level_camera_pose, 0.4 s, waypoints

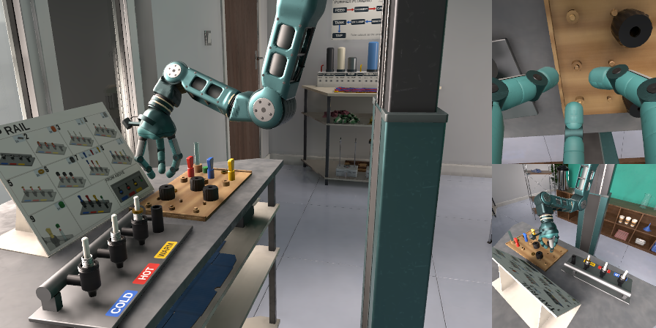R -227 326 1041, 0 100 -1, 80 0 60, 32, tips 0 -25 153, 21 12 152, -21 12 152. Base. Camera 439, -1 29 96, 100 3 0
R443581510500600499580500560032t500500500i500500500m500500500 B500500500

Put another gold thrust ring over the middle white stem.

R444596543500600500589500545032t500499500m499500500
